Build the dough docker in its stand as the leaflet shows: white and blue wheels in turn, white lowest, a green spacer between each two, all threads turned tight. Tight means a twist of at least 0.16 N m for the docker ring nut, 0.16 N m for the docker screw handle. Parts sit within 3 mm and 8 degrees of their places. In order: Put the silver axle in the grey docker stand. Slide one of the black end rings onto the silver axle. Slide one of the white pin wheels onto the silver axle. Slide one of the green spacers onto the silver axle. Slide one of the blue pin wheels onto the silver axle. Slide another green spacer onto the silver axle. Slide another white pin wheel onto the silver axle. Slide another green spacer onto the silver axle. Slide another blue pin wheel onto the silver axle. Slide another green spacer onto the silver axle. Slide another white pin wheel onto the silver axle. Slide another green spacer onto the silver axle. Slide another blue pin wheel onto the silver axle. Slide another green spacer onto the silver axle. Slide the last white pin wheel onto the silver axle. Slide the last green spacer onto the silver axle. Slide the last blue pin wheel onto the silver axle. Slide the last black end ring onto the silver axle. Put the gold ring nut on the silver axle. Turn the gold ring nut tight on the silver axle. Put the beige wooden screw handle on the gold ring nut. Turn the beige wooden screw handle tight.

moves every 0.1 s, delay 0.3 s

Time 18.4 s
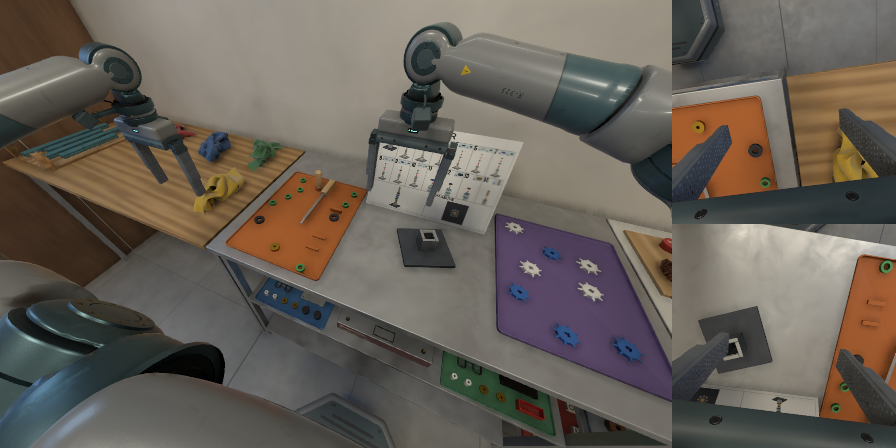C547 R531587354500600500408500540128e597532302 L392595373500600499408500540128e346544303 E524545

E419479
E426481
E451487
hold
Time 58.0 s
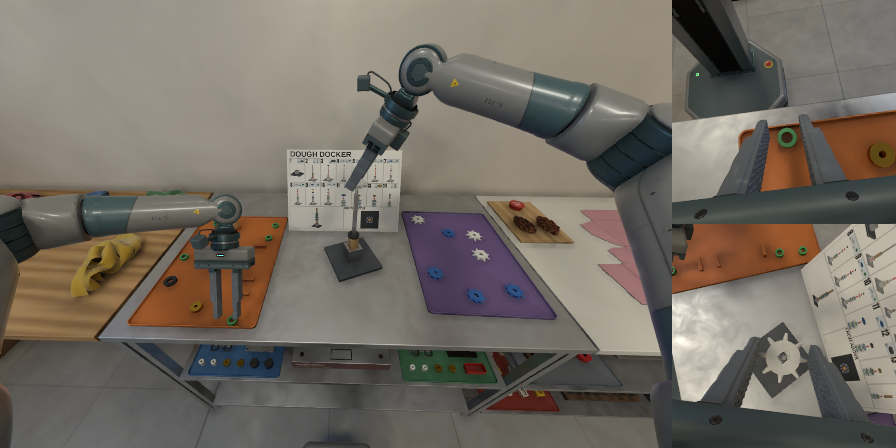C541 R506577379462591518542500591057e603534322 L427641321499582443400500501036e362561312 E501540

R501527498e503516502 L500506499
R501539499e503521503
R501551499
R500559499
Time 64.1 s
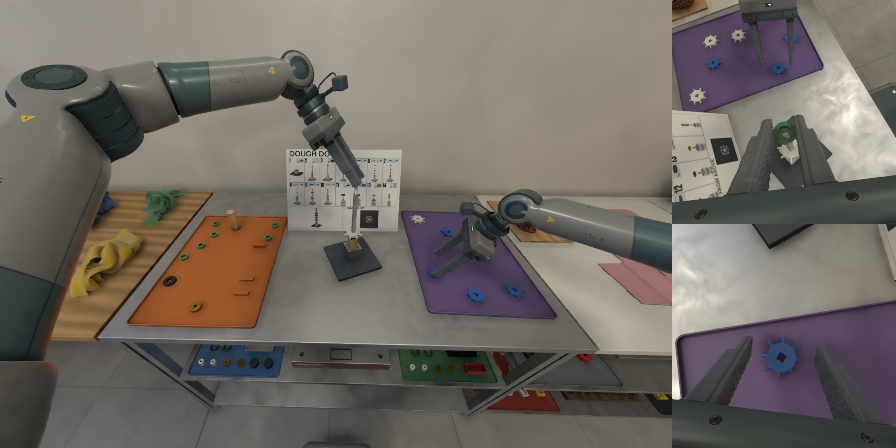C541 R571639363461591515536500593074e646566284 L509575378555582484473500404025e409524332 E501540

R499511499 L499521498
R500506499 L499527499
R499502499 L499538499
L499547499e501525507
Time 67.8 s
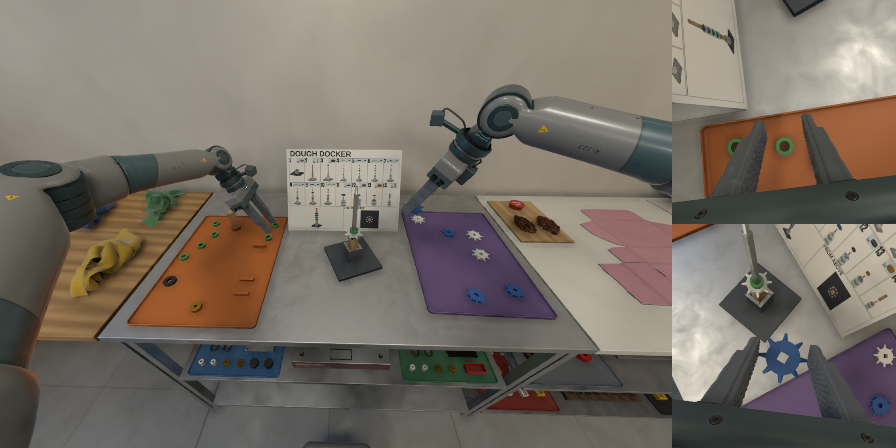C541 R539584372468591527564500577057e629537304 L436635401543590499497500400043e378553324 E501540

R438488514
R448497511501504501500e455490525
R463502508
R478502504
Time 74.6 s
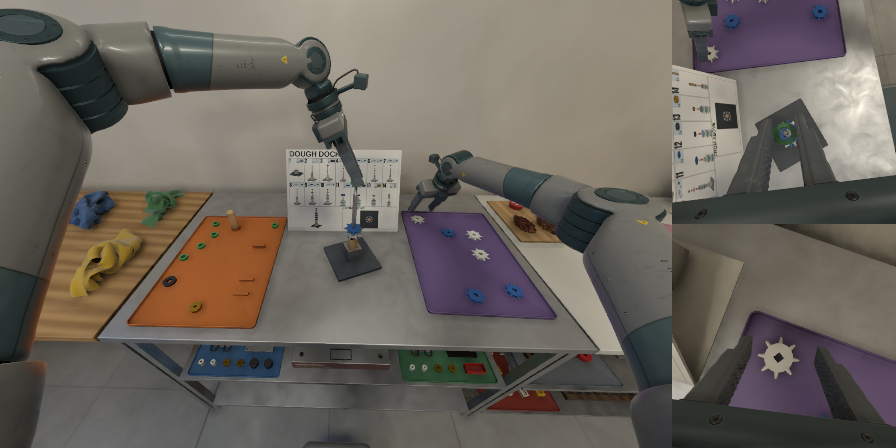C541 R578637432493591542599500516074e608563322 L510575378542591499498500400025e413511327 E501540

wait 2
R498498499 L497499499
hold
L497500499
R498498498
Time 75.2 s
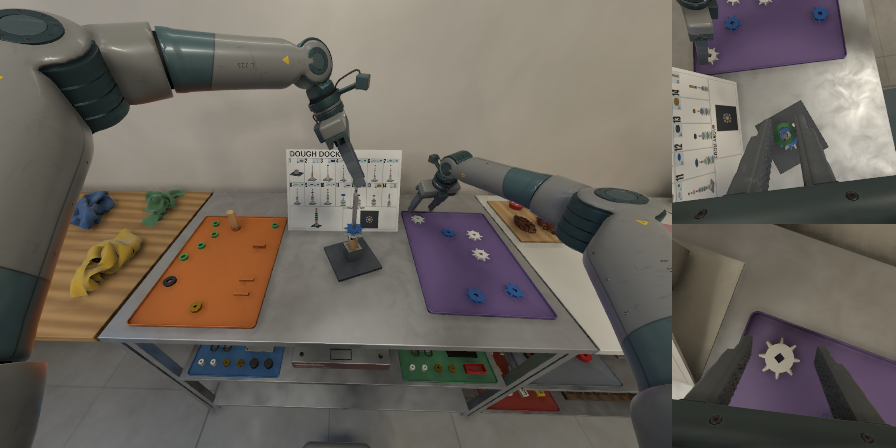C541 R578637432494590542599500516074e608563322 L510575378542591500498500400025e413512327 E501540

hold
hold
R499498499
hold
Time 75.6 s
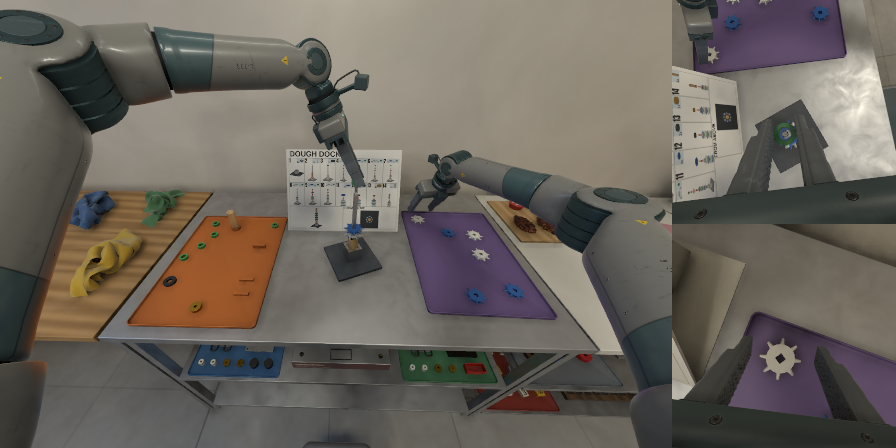C541 R577637432494590542599500516074e608563322 L510575378542591499498500400025e412512327 E501540

R499502499 L499500499
R499508498 L499502499
R499516498 L499508499
R499521498 L499513498
R499520499 L499516499
R499516499500501500500 L499518499
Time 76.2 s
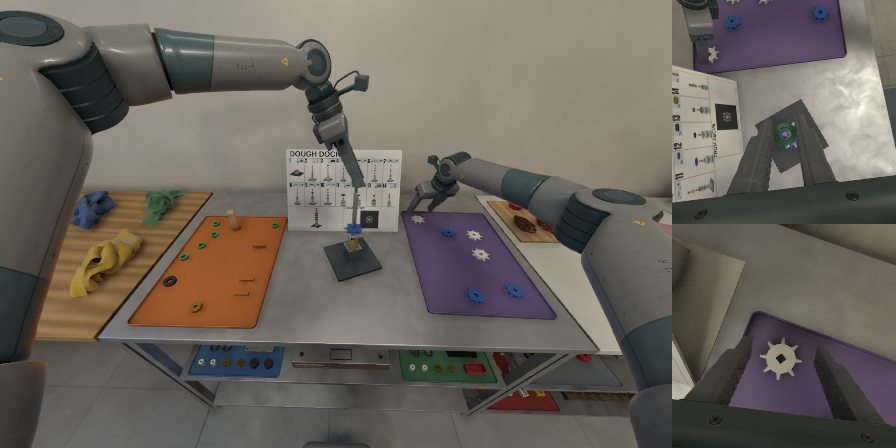C541 R577640432494591542599500516074e607565322 L510576378542591500498500400025e412512327 E501540

R499511498 L499525499
R499506498 L499536498
R499502499 L499547498e501522509
R499500499 L499555499
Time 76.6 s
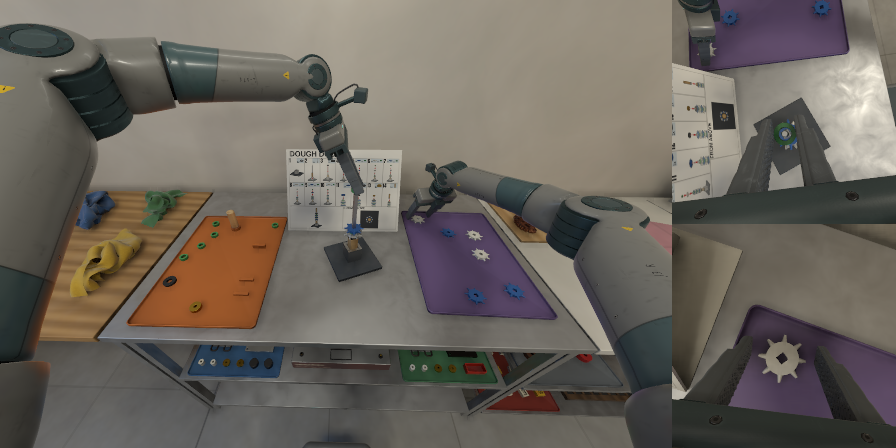C541 R577646431494591542599500515074e606568323 L510583378542591499498500400025e412515329 E501540

L499558499
L499554499
L499539498
L499523498
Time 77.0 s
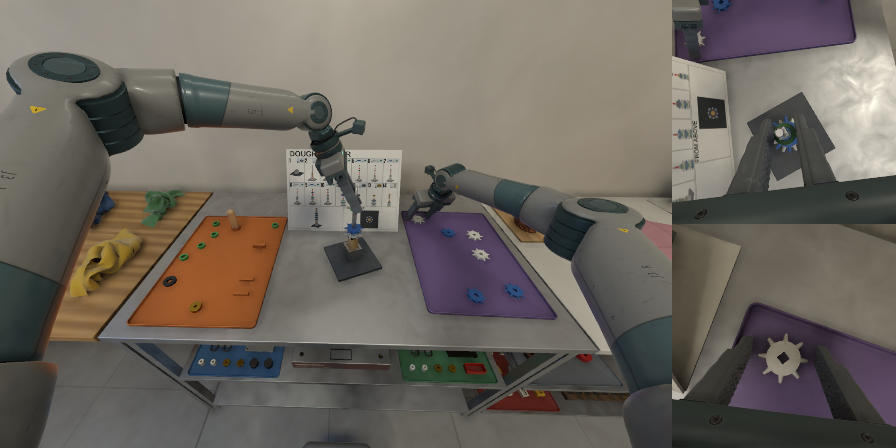C541 R577647432494591542599500515074e606569323 L510601378542591499498500400025e412523332 E501540

L499509499
L499503498
hold
hold
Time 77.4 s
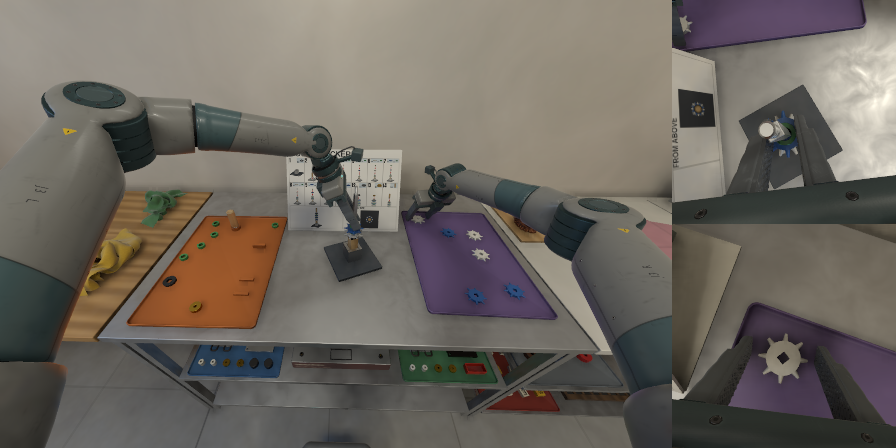C541 R577647431494591542599500515074e606569323 L510612378542591499498500400025e412529333 E501540

hold
R499498499500500500479 L499499499500500500517
hold
hold
hold
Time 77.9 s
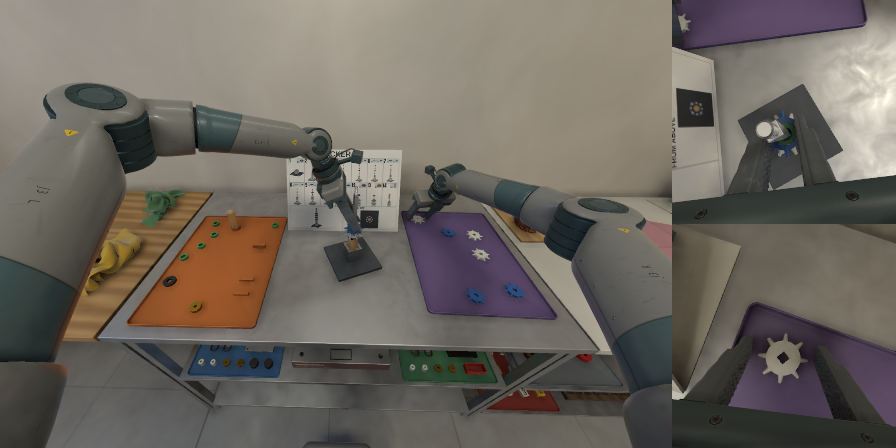C541 R577647432494591542599500515068e606569323 L510612378542591500498500400028e412529333 E501540

R500499498500500500495 L497498499
L491497499
R500495498 L480494500
R499489498 L466490502
R498476498501499500500 L453485506500499500500e467499490
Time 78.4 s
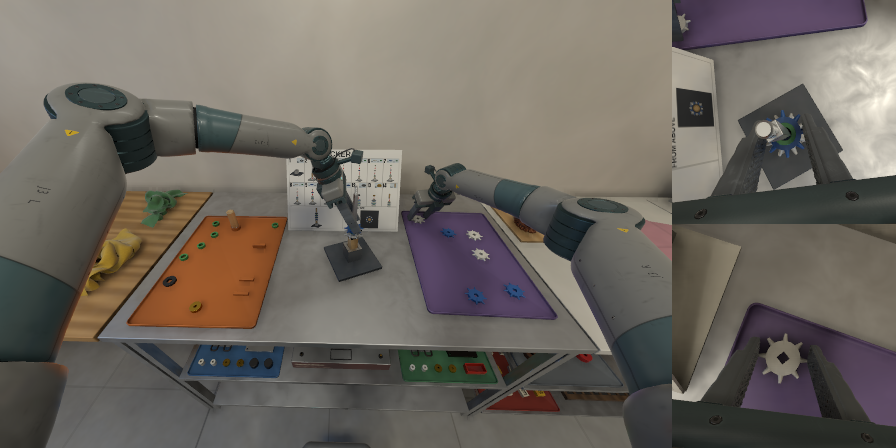C541 R577647432494591542599500515057e606569323 L509612378542591499498500400042e411529333 E501540

R496460497500498500500 L443481513500498500500e463498487
R493444495500495500500 L438481520500496500500e465499487
R488432491500491500500 L437484528500495500500
R482427486500486500500 L438491534500494500500
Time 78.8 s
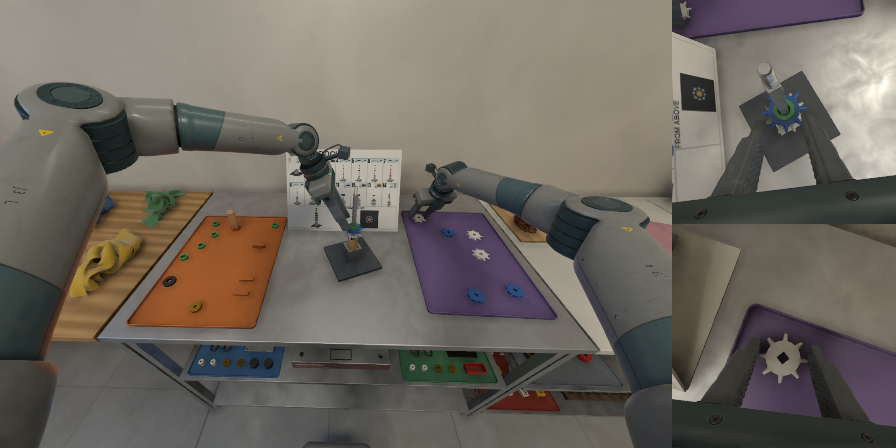C541 R577643431493590542599500516057e607565322 L498609380542591500499500400042e400528330 E501540

R474427480499482500500 L439500538500493500500
R465430474499480500500 L441509540500493500500
R458435469499478500500 L442517540500493500500
R452440465499478500500e500471497 L445524539500493501500e499525505
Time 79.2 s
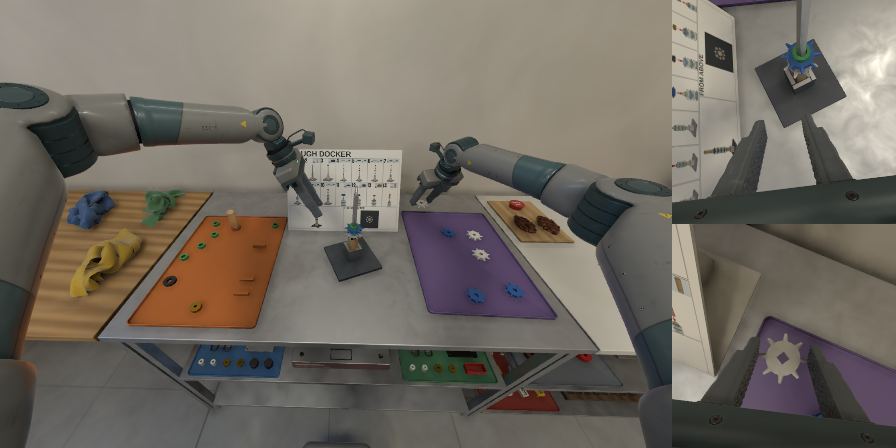C541 R573620429489590542596500527057e612554320 L477604390543590502505500400042e389530326 E501540

R448445462499478500500 L448531538500493501500e504528508
R445449459499478500500 L452538536500493501500e508532509
R443454456499477500500 L455546533501493500500e509538511
R440459455499477500500 L461549529501493500500
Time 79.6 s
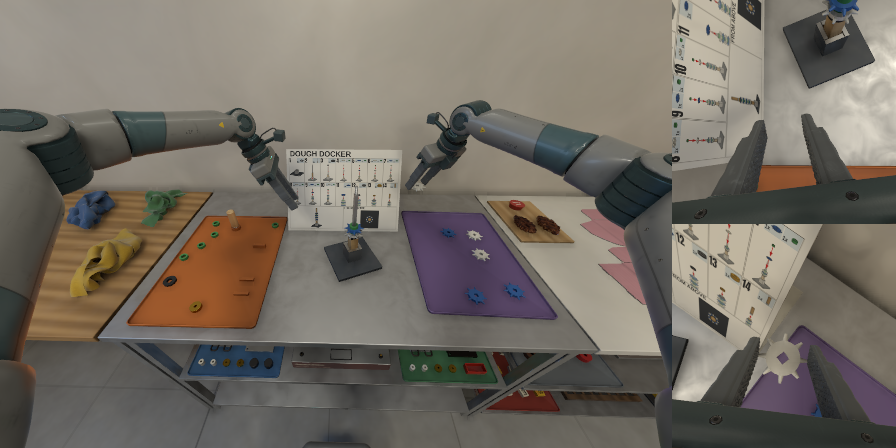C541 R559598419479590537587499550057e613543318 L457610404543590505513499401042e387538327 E501540

R438464453499478501500 L468549524501494501500
R436468452499478501500 L477543518501495501500
R436475450499478501500 L486532511
R437481451500479500500 L493520506
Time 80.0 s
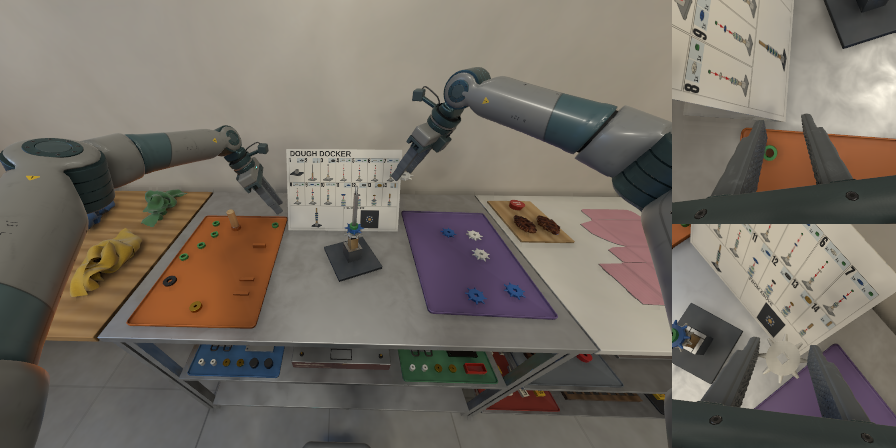C541 R540583404471591530571499571057e611536318 L442626416542590508521499402042e389550329 E501540

R442489454500482500500 L497510502
R451495461499487500500
R465500472499492501500e485496507
R479501482e490499505
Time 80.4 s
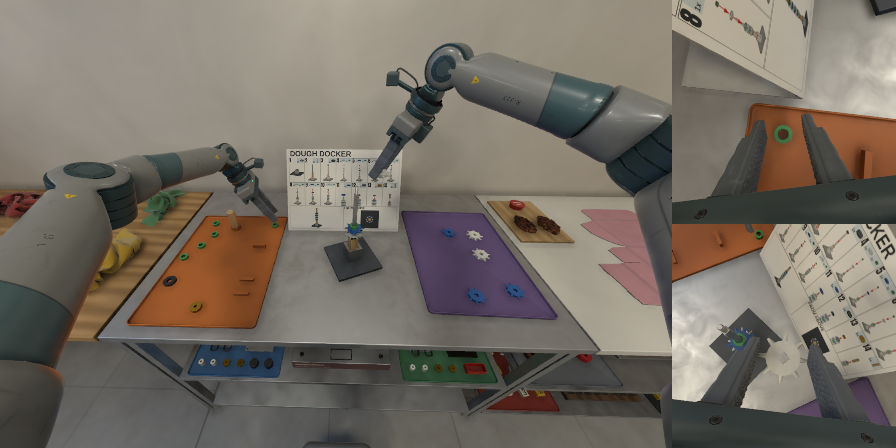C541 R518575388464591522551499586057e606532320 L437637420542590510524500403042e392557331 E501540

R491501491500498501500e495500503
L501498498
hold
hold
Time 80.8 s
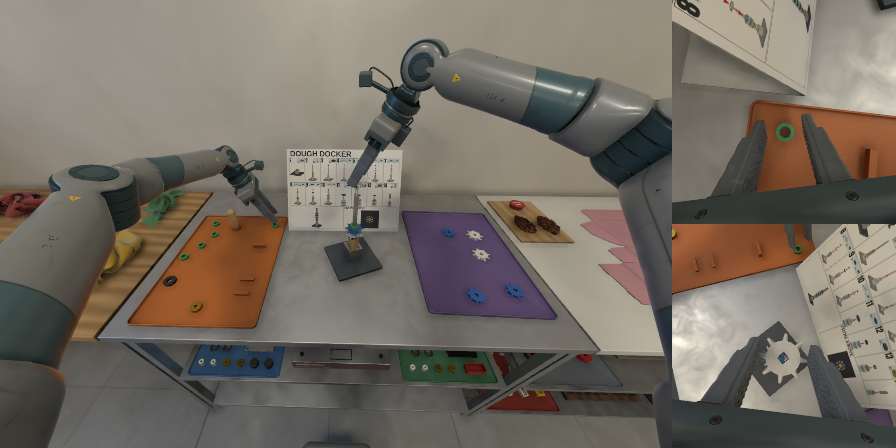C541 R507574379462591518543500590057e602531322 L437637420541590510524500403042e392557331 E501540

hold
hold
hold
R501499499 L502498498
R502499499
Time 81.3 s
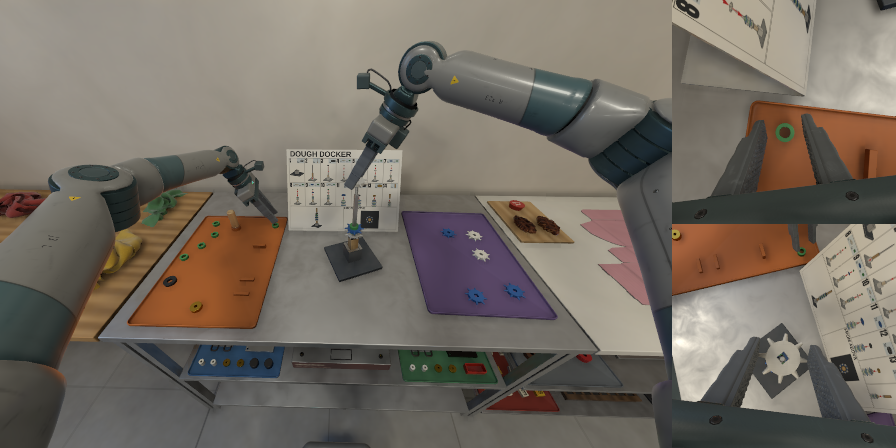C541 R506575379462591518542500591057e602531322 L437638420541591510524500403042e392557331 E501540

hold
hold
hold
R500501498 L501503499
R500504498 L501508500
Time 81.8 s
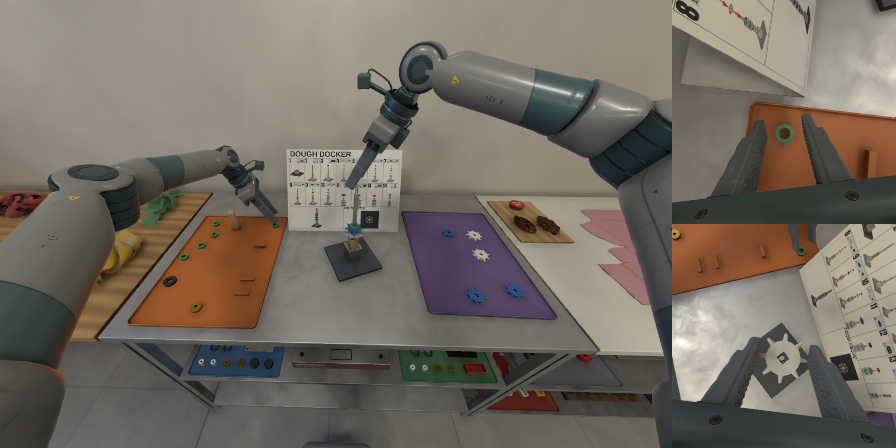C541 R506575379462591518542500591057e603531322 L437637420541591510524500403042e392557331 E501540

R500509499 L501516500
R501513499 L501520500
R501516499 L501520500
R501518498 L501517499
R500523498 L500511499
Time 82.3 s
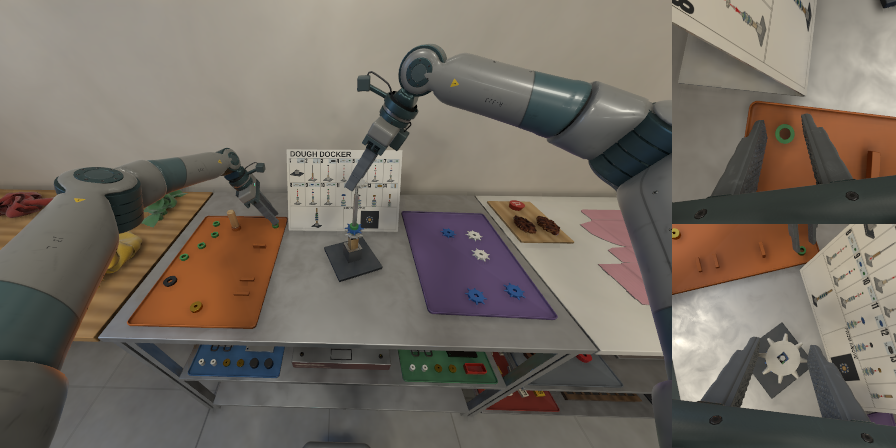C541 R506577379462591518542500591057e603533322 L437641421541591510524500403042e394560332 E501540

R500531498 L500506498
R500543499
R501553499
R501556499
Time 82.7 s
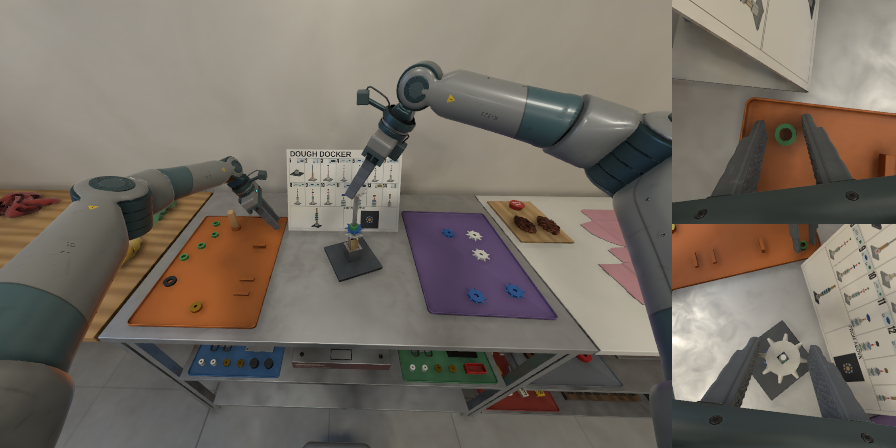C541 R506584379462591518542500591057e604537322 L437647421541591510524500403042e395564332 E501540

R501551499
R500537498
R500521499
R500508499
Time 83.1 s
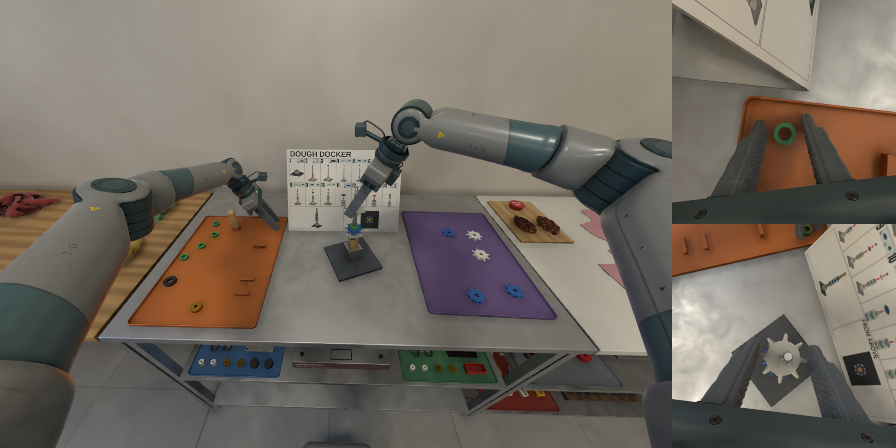C541 R506602379462591518542500591057e605548323 L437647421541591510524500403042e395564332 E501540

hold
hold
hold
R501499499500500500517 L501499498500500500479
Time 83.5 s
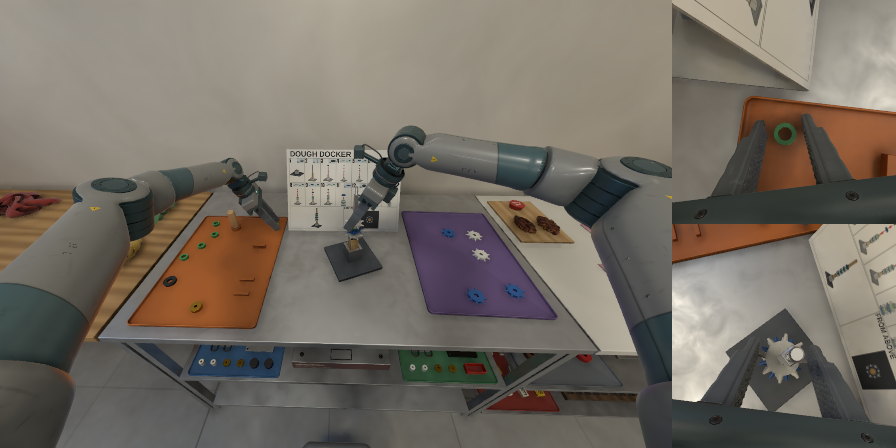C541 R506610379462591518542500591057e606551323 L437647421541591510524500403042e395564332 E501540

hold
hold
hold
R501499498
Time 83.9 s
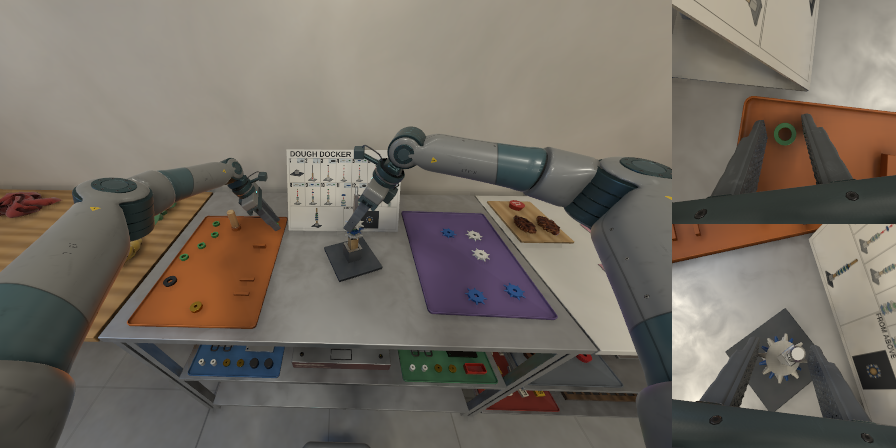C541 R506610379462591518542500591074e606551323 L437647421541591510524500403026e395564332 E501540

R505498496
R513496493e510496494 L500498498
R526493487 L500493497
R540492481500499500500 L501485495
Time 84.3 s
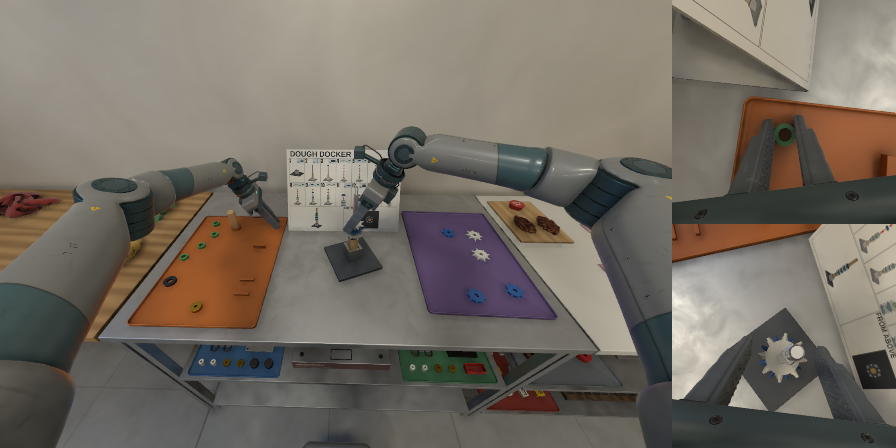C541 R507610379462591518542500591074e606551323 L437647421541591510524500403024e395564332 E501540

R553494476 L503469489500501500500
R562498472500498500500 L506456481500502500500
R566504470500498500500 L511445471500504500500e476461488
R567509470499497500500 L516440462500506500500e474456484
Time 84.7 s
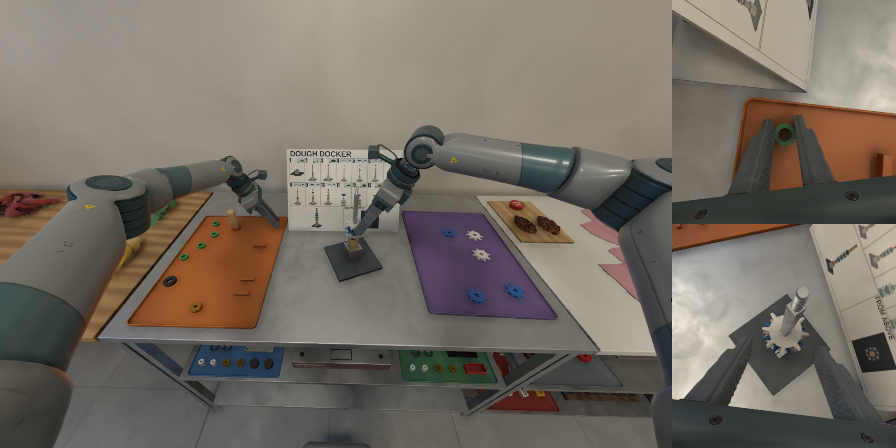C541 R519608373462591518542500591074e617549316 L438643419541591510524500403024e393561331 E501540

R567514470 L522438457500507500500e477456483
R566517471499498500500 L527439455500507500500e482459484
R566520472500498499500 L532441455499507500500e491462488
R565521472500497499500 L537443457499508500500e499463491
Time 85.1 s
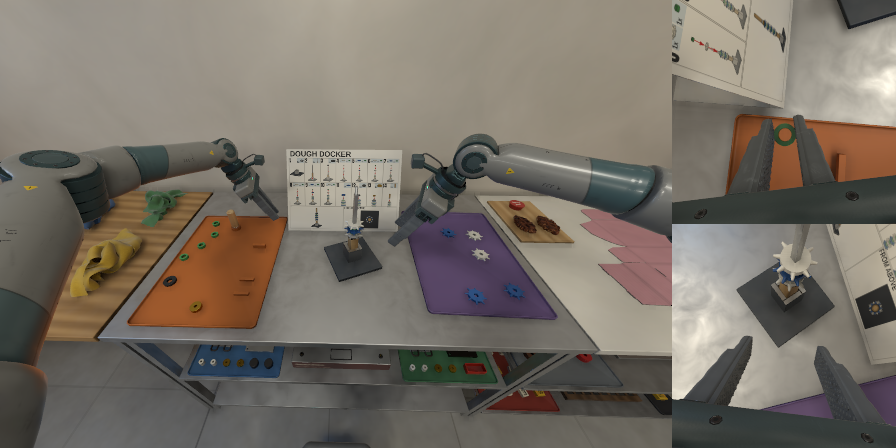C541 R541610364461590517539500592074e635553300 L442624409542591509518501402024e382545325 E501540

R565524472 L543444461499508500500
R564526472499497500500 L548446465499508499500
R563529473 L553448470499507499500
R560532475499498500500 L557451474499507500500
